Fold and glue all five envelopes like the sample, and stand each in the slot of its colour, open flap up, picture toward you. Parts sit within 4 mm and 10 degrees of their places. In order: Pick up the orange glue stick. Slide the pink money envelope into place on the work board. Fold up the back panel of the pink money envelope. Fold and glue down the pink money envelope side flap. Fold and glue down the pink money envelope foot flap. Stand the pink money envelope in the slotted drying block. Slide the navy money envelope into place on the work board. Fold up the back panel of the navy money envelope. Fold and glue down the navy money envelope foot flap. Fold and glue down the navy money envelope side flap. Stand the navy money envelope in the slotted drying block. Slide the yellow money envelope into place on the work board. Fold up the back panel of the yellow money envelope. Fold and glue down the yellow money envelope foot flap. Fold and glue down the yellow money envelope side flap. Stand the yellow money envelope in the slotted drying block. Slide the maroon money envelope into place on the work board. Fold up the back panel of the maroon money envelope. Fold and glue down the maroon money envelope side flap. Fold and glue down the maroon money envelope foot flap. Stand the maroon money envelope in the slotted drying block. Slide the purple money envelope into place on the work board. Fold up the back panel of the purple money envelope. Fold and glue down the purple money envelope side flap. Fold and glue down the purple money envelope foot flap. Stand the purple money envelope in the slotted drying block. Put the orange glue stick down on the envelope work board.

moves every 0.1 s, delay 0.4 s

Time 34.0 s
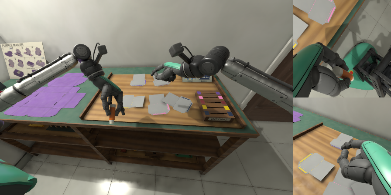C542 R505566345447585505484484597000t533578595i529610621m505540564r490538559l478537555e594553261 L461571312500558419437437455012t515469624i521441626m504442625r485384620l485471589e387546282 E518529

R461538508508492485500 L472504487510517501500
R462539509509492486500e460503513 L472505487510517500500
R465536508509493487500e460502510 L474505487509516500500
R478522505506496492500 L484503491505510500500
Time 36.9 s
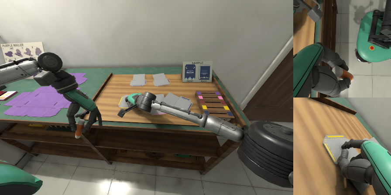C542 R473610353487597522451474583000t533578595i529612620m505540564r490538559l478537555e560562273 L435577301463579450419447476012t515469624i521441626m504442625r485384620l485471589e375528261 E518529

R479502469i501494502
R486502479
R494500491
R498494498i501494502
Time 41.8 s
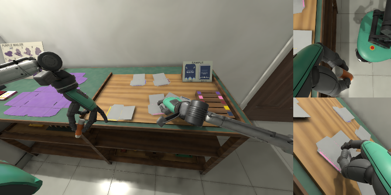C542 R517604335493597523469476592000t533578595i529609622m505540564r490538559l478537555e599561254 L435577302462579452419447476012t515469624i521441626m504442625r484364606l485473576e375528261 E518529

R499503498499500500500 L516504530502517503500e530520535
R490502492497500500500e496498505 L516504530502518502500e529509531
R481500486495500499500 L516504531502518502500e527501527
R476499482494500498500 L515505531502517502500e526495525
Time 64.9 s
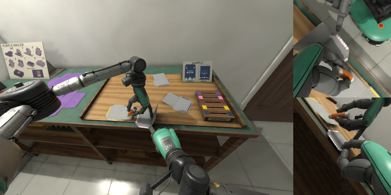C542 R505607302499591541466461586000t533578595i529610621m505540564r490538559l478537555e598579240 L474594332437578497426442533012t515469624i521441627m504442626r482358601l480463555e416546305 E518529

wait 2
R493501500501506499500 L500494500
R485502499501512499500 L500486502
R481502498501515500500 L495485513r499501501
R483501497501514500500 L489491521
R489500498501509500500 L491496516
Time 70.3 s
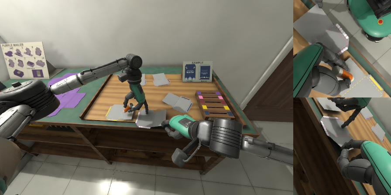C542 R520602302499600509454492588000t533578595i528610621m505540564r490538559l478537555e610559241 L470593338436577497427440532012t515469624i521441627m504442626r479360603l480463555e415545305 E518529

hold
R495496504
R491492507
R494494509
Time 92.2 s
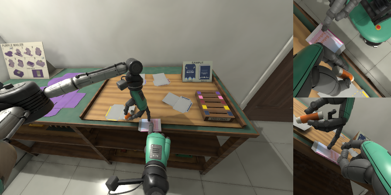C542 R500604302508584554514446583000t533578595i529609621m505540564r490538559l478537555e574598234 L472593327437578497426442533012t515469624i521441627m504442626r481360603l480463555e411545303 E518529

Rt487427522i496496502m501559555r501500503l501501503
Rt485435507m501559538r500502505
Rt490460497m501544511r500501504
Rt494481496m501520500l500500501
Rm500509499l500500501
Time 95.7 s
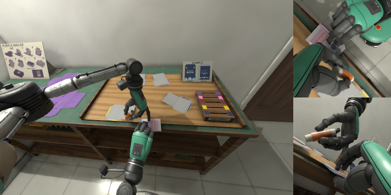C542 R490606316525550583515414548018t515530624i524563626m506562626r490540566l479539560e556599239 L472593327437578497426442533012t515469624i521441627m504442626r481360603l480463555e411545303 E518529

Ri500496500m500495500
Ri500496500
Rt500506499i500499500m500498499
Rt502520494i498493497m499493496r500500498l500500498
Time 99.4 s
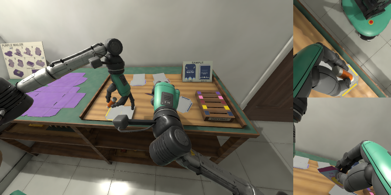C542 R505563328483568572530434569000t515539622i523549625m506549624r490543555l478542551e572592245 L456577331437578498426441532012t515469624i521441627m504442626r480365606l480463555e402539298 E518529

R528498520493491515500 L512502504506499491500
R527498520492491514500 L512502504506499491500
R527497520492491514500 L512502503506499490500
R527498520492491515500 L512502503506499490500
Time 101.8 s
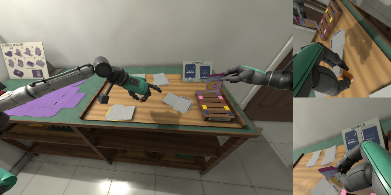C542 R582571356407534511511498599000t515538623i523549625m506549624r490543555l478542551e594573250 L486582341499593537401495510012t515469624i521441627m504442626r480365606l480463555e391543287 E518529

R501500499
hold
R500499499
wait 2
R503505498501498501500
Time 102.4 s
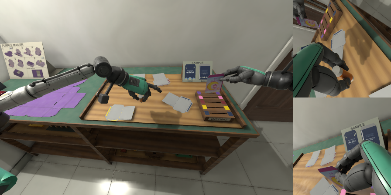C542 R582571356407535511511498599000t515538623i523549625m506549624r490543555l478542551e594573250 L486582341499593537401495510012t515469624i521441627m504442626r480365606l480463555e391543287 E518529

R505511496502497502500
R504512497
R501509499
R500504499
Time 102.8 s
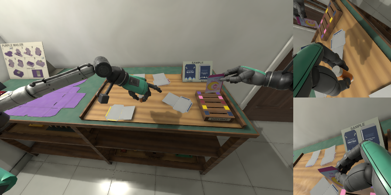C542 R582571356407535511511498599000t515538623i523549625m506549624r490543555l478542551e594573250 L486582341499593537401495510012t515469624i521441627m504442626r480365606l480463555e391543287 E518529

hold
hold
hold
R500502500
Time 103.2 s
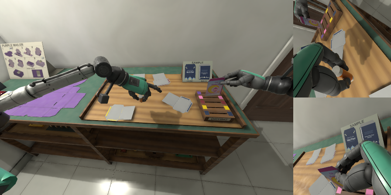C542 R583576355406533509508496600000t515538623i523549625m506549624r490543555l478542551e593573250 L486582341499593537401495510012t515469624i521441627m504442626r480365606l480463555e391543287 E518529

R500504500501500500500
R500505500
R500505500t505533483m498479484
R500504500
R500503500
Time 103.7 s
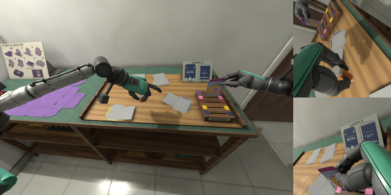C542 R583577355406533509509496600000t515538623i523549625m506549624r490543555l478542551e593573250 L486582341499593537401495510012t515469624i521441627m504442626r480365606l480463555e391543287 E518529

hold
hold
R500500500
hold
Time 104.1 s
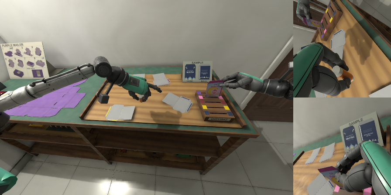C542 R583579355406533510509496600000t515538623i523549624m506549624r490543555l478542551e593574250 L486582341499593537401495510012t515469624i521441627m504442626r480365606l480463555e391543287 E518529

R499500500
R497500499500501500500
R495502499500501501500
R497503499
R500504500500500502500
R504508499500500505500
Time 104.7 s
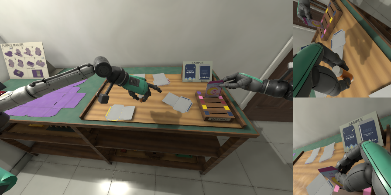C542 R583579355406533510509496600000t515538623i523549624m506549624r490543555l478542551e593574250 L486582341499593537401495510012t515469624i521441627m504442626r480365606l480463555e391543287 E518529

R507511499501500508500
R508513499501500509500
R506511499501500507500
R503509499500500504500
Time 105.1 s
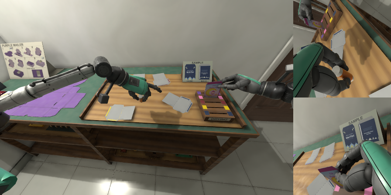C542 R583581355405530510510496599000t515538623i523549624m506549624r490543555l478542551e592576249 L486582341499593537401495510012t515469624i521441627m504442626r480365606l480463555e391543287 E518529

R501506500
hold
hold
hold
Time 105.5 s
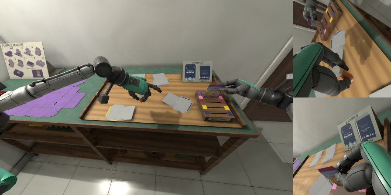C542 R585585354402519511510496599000t515538623i523549624m506549624r490543555l478542551e590575252 L486582341499593537401495510012t515469624i521441627m504442626r480365606l480463555e391543287 E518529

Rt500496499i500499500m500499500l501500500
Rt498482499i500499500
Rt498482499i500499500
Rt499486499
Rt500496501i500501500m500501500
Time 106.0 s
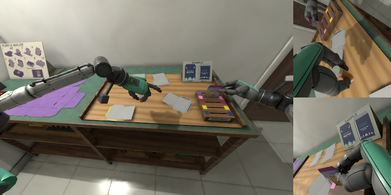C542 R585587355402519511510496599000t515538623i523549624m506549624r490543555l478542551e590574252 L486582341499593537401495510012t515469624i521441627m504442626r480365606l480463555e391543287 E518529

Rt501504502
Rt501506502
hold
Rt500503501
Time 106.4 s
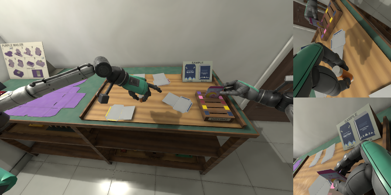C542 R585587355402519511510496599012t513521622i523548625m506548624r490543555l478542551e590574252 L486582341499593537401495510012t515469624i521441627m504442626r480365606l480463555e391543287 E518529

hold
hold
hold
R502500500 L488498491495496503500
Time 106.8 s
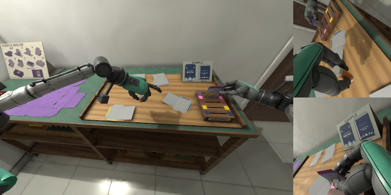C542 R585587355402519511510496599009t514525624i523549625m506549624r490543555l478542551e590574252 L486582341499593537401495510012t515469624i521441627m504442626r480365606l480463555e391543287 E518529

R505499501 L476496481490491506500
R508497500 L470495477487490507500
R511495498 L469496477486490507500
R516491498 L470497477486490507500
R518484498 L470497478486490508500
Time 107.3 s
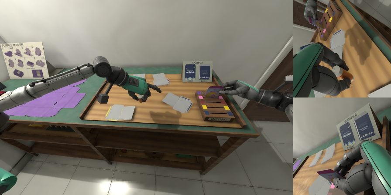C542 R585587355402519511510496599008t514526625i523549625m506549624r490543555l478542551e590574252 L484582340497594535400494508012t515469624i521441627m504442626r480365606l480463555e390543287 E518529

R515470498 L469496478486490508500
R509459499 L469496477486490507500
R498454500e508499493 L469497477486490507500
R490458501e506502493 L469497477486490508500
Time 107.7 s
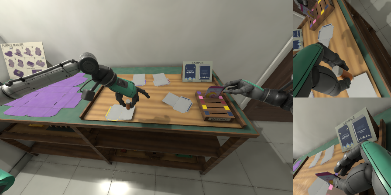C542 R590585354402519511510496599008t514526625i523549625m506549624r490543555l478542551e592570254 L471581330484598515401484495012t515469624i521441627m504442626r480365606l480463555e385539280 E518529

R490474501 L469497478487490508500
L469497478487490508500
L469498478486490507500
L469498478486490507500
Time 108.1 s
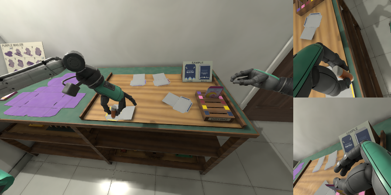C542 R594569354402519511510496599008t514526625i523549625m506549624r490543555l478542551e595567254 L458580319473596492405472485012t515469624i521441627m504442626r480365606l480463555e380536273 E518529

L469498478486490508500
L471498479487491507500
L482498487492494504500
L493499495497498502500
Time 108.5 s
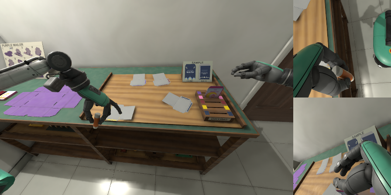C542 R592563354402519511510496599008t514527625i523549625m506549624r490543555l478542551e596567252 L444579309466589470412459478012t515469624i521441627m504442626r480365606l480463555e377533265 E518529

hold
hold
hold
hold
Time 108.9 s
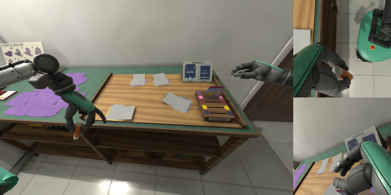C542 R592563354402519511510496599008t514527625i523549625m506549624r490543555l478542551e596567253 L433578300464579451418448475012t515469624i521441627m504442626r480365606l480463555e374530258 E518529

Rt504502500i501505502m500501500
Rt527514497i505530504m501515506r500498504l500499501
Rt547533486i508565495m501549508r500497531l502496514
Rt548550469i505580477m500585492r496529561l496508543
Rt524558457i502562472m498585474r490585551l486550550
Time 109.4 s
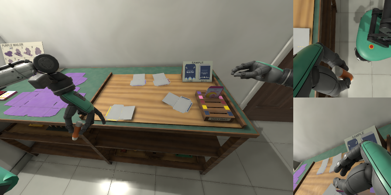C542 R592563354402519511510496599008t514527625i523549625m506549624r490543555l478542551e596567253 L433577300463579451419447476012t515469624i521441627m504442626r480365606l480463555e374530258 E518529

Rt499549460i497531478r492605511l477581523
Rt487531475i496510491l483570497
Rt489513490i497501499m499504496l492534486
Rt496498505i500494506m499481513r501497502l499507495
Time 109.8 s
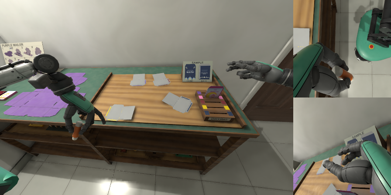C542 R592563354402519511510496599033t560554613i531608623m507596633r490539587l481537567e596567253 L433577300463579451419447476012t515469624i521441627m504442626r480365606l480463555e374530258 E518529

Rt493488514i502486512m500424518r504447522l502482510
Rt486481518i502475517m501394482r507403499l513438508
Rt477480514m501414448r507408457l519422475
Ri500486507m501461445r504446442l515442455
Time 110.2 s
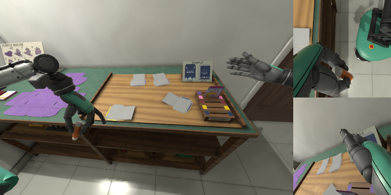C542 R592563354402519511510496599027t559603573i527639601m505650605r482643600l459616592e596567253 L433577300463579451419447476012t515469624i521441627m504442626r480365606l480463555e374530258 E518529

Rt489493503i500493503l508480456
Rt497497501r501499487l503499483
Rt499498501m500501495r500501494l501501495
Rm500501496r500501495l501501497 B501497500
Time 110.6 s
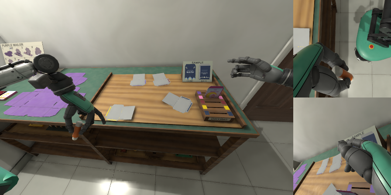C542 R591563354402519511510496599000t544586592i529617618m505545596r489549602l469557599e596567253 L433577300463579451419447476012t515469624i521441627m504442626r480365606l480463555e374530258 E518529

B502490501
Rt500499500 B503486501
B503489501
hold
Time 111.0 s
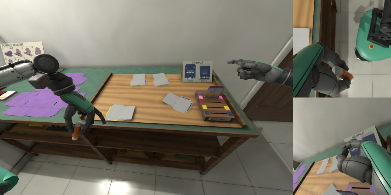C542 R592563354402519511510496599000t533579594i529610621m506539567r490537562l478537557e596567252 L433577300463579451419447476012t515469624i521441627m504442626r480365606l480463555e374530258 E518529

hold
hold
hold
hold
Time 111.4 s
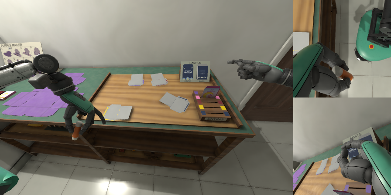C542 R591563354402519511510496599000t533578594i529610621m506540564r490537558l478538554e595567253 L432577300463579451419447476012t515469624i521441627m504442626r480365606l480463555e373530259 E518529

L502499500
hold
hold
hold
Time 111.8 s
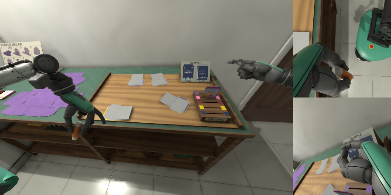C542 R592563354402519511510496599000t533578594i529610621m506540564r490537558l478538554e596567253 L433578300463579451419447476012t515469624i521441627m504442626r480365606l480463555e375530258 E518529

hold
R493500497501500492500
R485500495501499485500
R480499494502499481500
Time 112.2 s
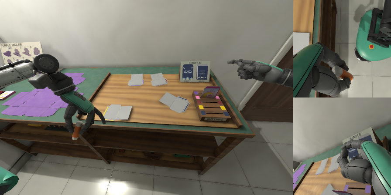C542 R592563354402519511510496599000t533578594i529610621m506540564r490537558l478538554e596567252 L433577300463579451419447476012t515469624i521441627m504442626r480365606l480463555e374530258 E518529

R480500494502499481500
R481500494502498481500
R482500494502498481500
R481500494502499481500
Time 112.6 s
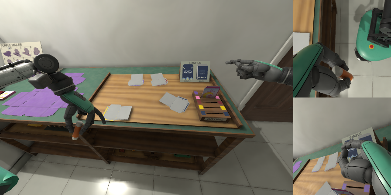C542 R589563353405529510509494599000t533578594i529610621m506540564r490537558l478538554e597569250 L433577300463579451419447476012t515469624i521441627m504442626r480365606l480463555e374530258 E518529

R480501494501499481500
R480500494501499482500
R480500494502499482500
R480501494502499481500
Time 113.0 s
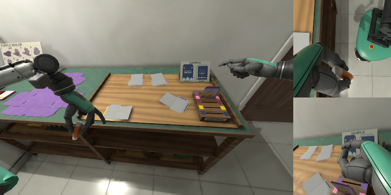C542 R581564351417555510505489599000t533578594i529610621m506540564r490537558l478538554e599571246 L433577300463579451419447476012t515469624i521441627m504442626r480365606l480463555e374530259 E518529

R480501494502498481500
R480503493502498481500
R478506493502499481500
R477511493502499481500
